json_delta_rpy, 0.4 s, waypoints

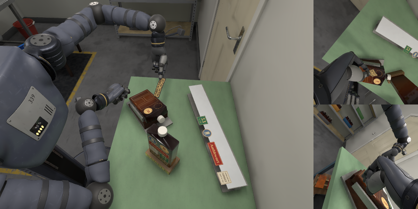R 301 258 103, 45 30 -84, 24 87 44, 0, tips 21 44 81, 17 46 124, 6 44 75, -10 40 66, -22 39 60. L 469 317 185, -6 -87 -49, -20 -47 86, 0, tips 15 -41 124, 17 -51 125, 6 -45 63, -10 -43 56, -21 -41 51. Camera 508 -240 726, -7 59 -80, 100 8 -3

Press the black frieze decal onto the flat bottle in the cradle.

{"right": {"position": {"x": -0.2, "y": -0.1, "z": 0.1}, "thumb": {"thumb_x": -0.3, "thumb_y": 0.2, "thumb_z": 0.1}, "index": {"index_x": 0.2, "index_y": 1.8, "index_z": 0.5}, "middle": {"middle_x": 0.3, "middle_y": -0.1, "middle_z": 0.2}, "ring": {"ring_x": 0.1, "ring_y": -0.7, "ring_z": 0.4}, "little": {"little_x": 0.1, "little_y": -0.7, "little_z": 0.7}}, "left": {"position": {"x": -58.4, "y": 12.6, "z": -17.7}, "rotation": {"roll": -1.1, "pitch": -3.3, "yaw": -15.8}, "thumb": {"thumb_x": 2.8, "thumb_y": -14.2, "thumb_z": -5.1}, "index": {"index_x": 2.7, "index_y": 13.1, "index_z": -5.8}, "middle": {"middle_x": 0.0, "middle_y": -0.1, "middle_z": 0.0}, "ring": {"ring_x": -0.1, "ring_y": -0.3, "ring_z": -0.3}, "little": {"little_x": 0.7, "little_y": 0.8, "little_z": 0.7}}}
